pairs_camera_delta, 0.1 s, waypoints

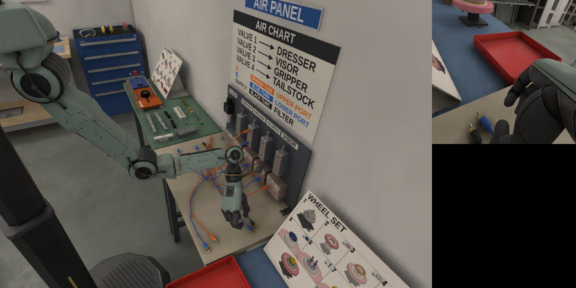R 108 304 1008, 34 84 42, -44 53 -72, 14, tips 22 33 128, 23 80 130, 8 53 90, -13 48 79. Base. Camera 889, 1 -80 -60

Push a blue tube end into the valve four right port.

position x=+14 y=+15 z=+4 rotation rx=+4.8 ry=+1.5 rz=-2.0 grip=+1 thumb thumb_x=-1 thumb_y=+0 thumb_z=+0 index index_x=-1 index_y=+0 index_z=+0 middle middle_x=+0 middle_y=+0 middle_z=+0 ring ring_x=+0 ring_y=+0 ring_z=-1 | base forward=+0 left=+0 turn_left=+0.0
